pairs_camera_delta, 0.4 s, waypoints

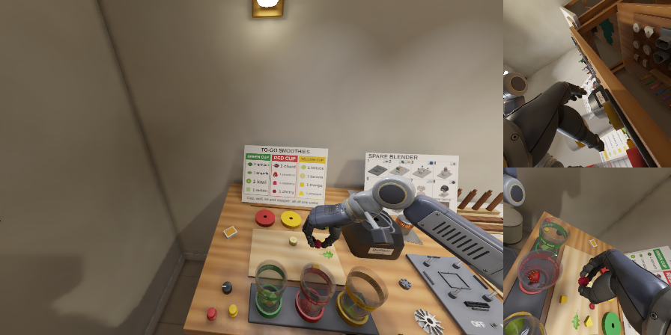R 190 215 483, 1 87 50, -92 -19 34, 14, tips 15 31 124, 24 60 126, 6 59 125, -10 41 61, -22 40 55. L 277 408 388, 8 -34 94, -100 -4 7, 96, tips 15 12 123, 21 -106 124, 4 -106 125, -13 -107 122, -27 -102 104. Base. Camera 614, 0 -87 -50

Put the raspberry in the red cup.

R: position x=-19 y=+28 z=-76 rotation rx=-0.1 ry=+7.9 rz=+4.6 grip=-14 thumb thumb_x=+1 thumb_y=+5 thumb_z=-1 index index_x=-1 index_y=-4 index_z=-1 middle middle_x=+0 middle_y=-2 middle_z=-1 ring ring_x=+0 ring_y=+0 ring_z=+0 little little_x=+0 little_y=+0 little_z=+0 | L: position x=+0 y=+0 z=+0 thumb thumb_x=+0 thumb_y=+0 thumb_z=+0 index index_x=+0 index_y=+0 index_z=+0 middle middle_x=+0 middle_y=+0 middle_z=+0 ring ring_x=+0 ring_y=+0 ring_z=+0 little little_x=-1 little_y=-3 little_z=-2 | base forward=+0 left=+0 turn_left=+0.0
